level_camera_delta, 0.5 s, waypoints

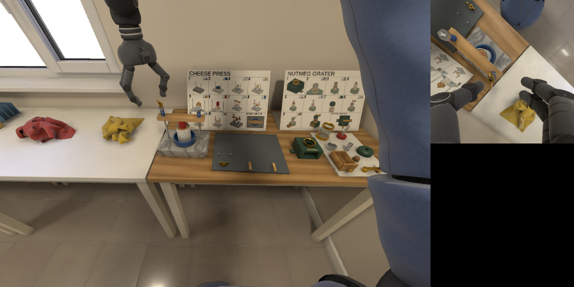R -242 263 551, 0 100 -1, -81 0 -59, 73, tips 0 -48 176, 15 47 178, -15 47 178. Base. Head -6 42. Camera 1349, 0 68 74, 100 0 0

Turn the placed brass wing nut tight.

R477500487500506500499t500500500i500500500m500499500 B500500500
